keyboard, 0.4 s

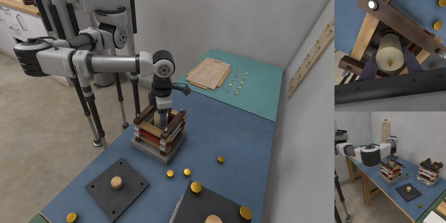R 1 459 451, 0 100 0, 24 0 -97, 53. Base. Camera 613, 4 69 73, 100 -6 0

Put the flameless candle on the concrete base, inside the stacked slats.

> f22 x5
